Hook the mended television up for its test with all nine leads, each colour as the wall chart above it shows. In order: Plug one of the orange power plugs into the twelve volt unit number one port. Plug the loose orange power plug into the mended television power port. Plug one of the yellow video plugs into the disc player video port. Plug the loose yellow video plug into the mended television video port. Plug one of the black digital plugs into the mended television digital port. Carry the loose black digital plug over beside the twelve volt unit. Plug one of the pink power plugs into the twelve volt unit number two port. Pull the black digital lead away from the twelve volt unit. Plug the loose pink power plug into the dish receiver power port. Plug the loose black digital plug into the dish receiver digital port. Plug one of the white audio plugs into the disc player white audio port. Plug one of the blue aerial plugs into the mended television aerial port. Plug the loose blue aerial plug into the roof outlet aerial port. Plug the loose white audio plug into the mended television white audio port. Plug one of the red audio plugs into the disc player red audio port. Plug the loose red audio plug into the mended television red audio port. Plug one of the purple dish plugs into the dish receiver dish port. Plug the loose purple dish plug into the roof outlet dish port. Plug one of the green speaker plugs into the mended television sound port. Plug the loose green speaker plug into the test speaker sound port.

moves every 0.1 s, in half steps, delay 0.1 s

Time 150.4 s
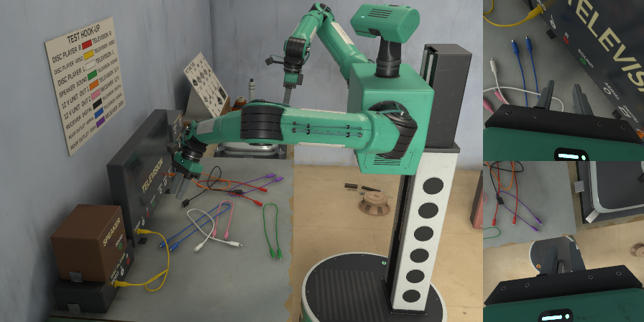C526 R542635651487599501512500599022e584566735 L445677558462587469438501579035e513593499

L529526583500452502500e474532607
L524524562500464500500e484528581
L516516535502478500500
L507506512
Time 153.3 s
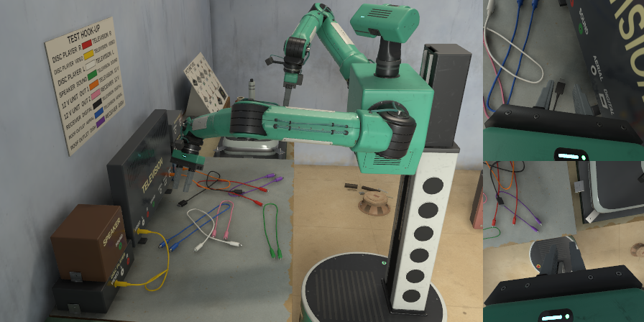C526 R542635651487599501512500599022e584566735 L445683576474587457415500553036e506602526

hold
L501500496
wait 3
L504512499500508500500
L506530499500514500500
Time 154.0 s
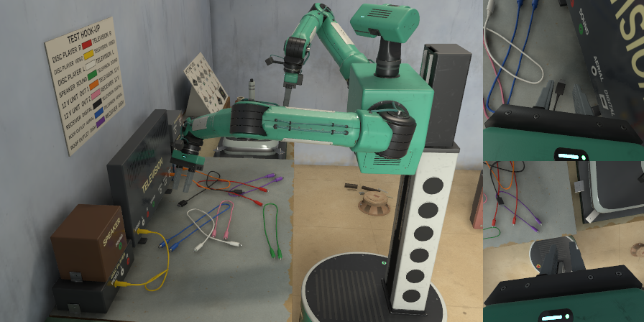C526 R542635651487599501512500599022e584566735 L445684575474587457415500553036e506602526

L506540499500516500500
L504542499500516500500
L504536499502510500500e498518501
L503530497e498512510
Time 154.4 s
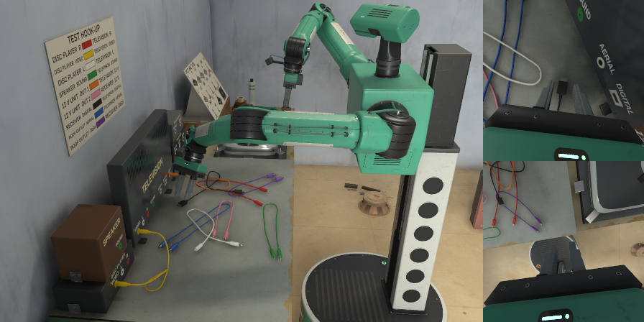C526 R542635651487599501512500599022e584566735 L445692576469586460422501562036e505606525

L502520499e498514508
L502514500500500500500
hold
hold
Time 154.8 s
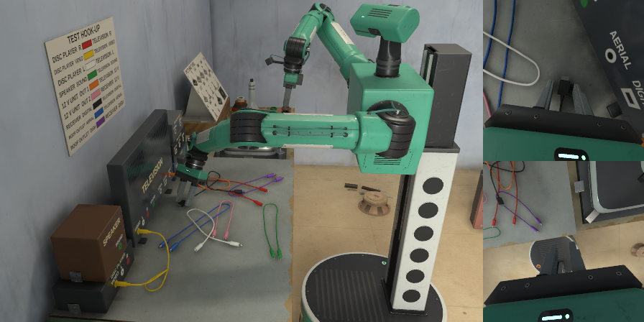C526 R542635651486599501512500599022e584566735 L446697576469587461422500563035e505608525

L500502498500500500464
hold
hold
hold
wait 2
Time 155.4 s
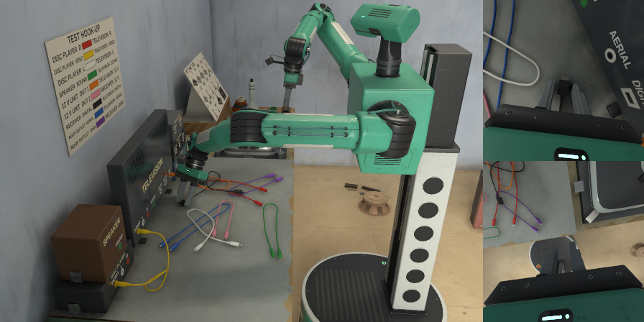C526 R542635651487599501512500599022e584566735 L445697576468586461422500563021e505608526

hold
hold
L505474497
L509444498
L518408502500502500500e508446485
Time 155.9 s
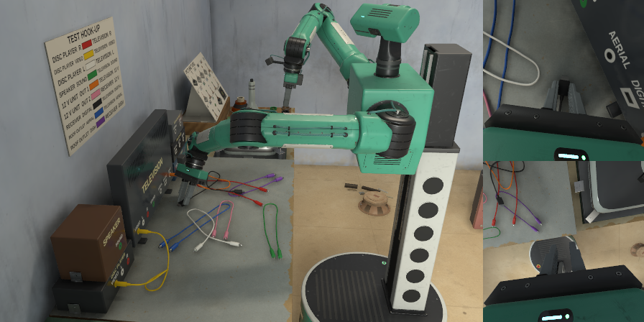C526 R542635651487599501512500599022e584566735 L446695576468586461422500563019e505607525

L531390508500504500500e512432484
L548384514500508500500e515430479
L562390517500512500500e518432478
L569396519498514501500e520434484
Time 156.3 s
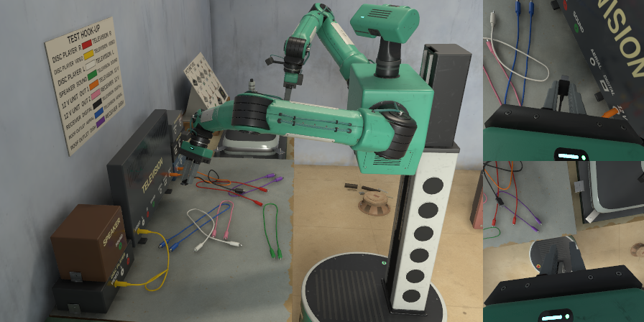C526 R542635651487599501512500599022e584566735 L450677577467586462424500565019e508593520

L573398520495516503500e523434491
L575400521492516506500e527430498
L575398521492514508500
L572398524489516510500
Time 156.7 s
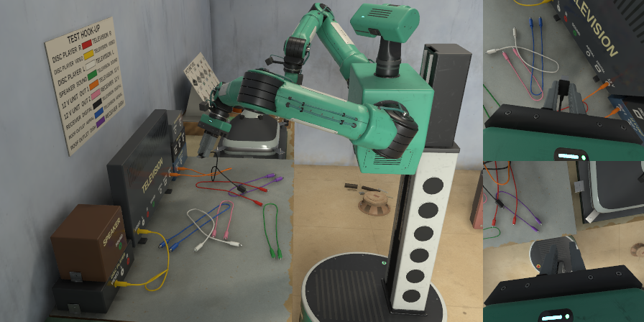C526 R542635651487599501512500599022e584566735 L467651583459584464433500575019e514577517

L569396527489516512500
L560394531490516514500e537432526
L551390535490516516500e542432531
L543386542490516516500e540438537
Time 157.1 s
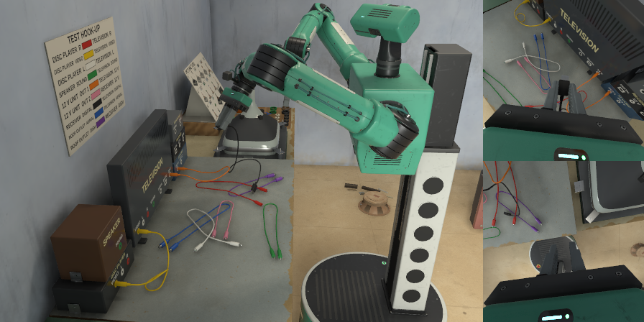C526 R542635651487599501512500599022e584566735 L482628589447577464443500582019e521562520

L536384546489516518500e542442539
L532384547489516520500e553434542
L530386546489516520500e572424542
L529380542490516522500e572434534
